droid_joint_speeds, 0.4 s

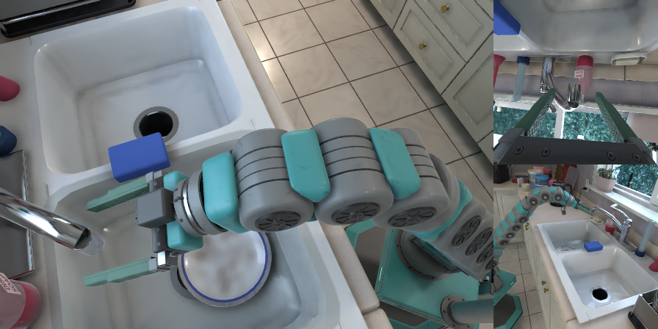R joints -67 10 14 0 -31 25 -6, 668 351 1086, 78 45 -43, -50 86 0, 80. Torso joints 211. Camera 458 371 1496, 17 -39 -90, -94 -35 -2

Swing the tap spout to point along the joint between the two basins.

[0.11, 0.09, -0.01, -0.07, 0.23, 0.02, -0.09, 0.66, 0.000]
